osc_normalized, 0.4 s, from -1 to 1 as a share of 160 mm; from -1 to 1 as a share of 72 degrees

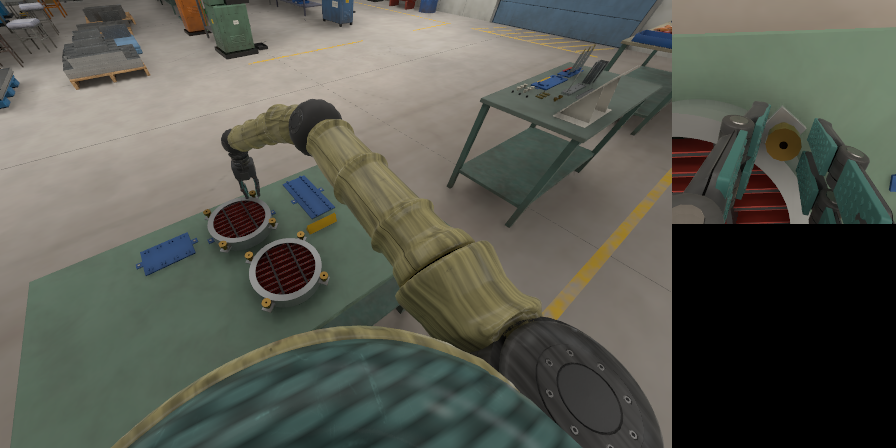R 990 -34 73, -1 -1 -100, -14 -99 1, 35. Base. Camera 121 -33 777, 60 -27 -76, -41 -91 0

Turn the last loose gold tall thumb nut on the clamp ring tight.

[0.000, -0.003, -0.001, 0.001, 0.000, 0.013, 0.60, 0.000, 0.000, 0.000]
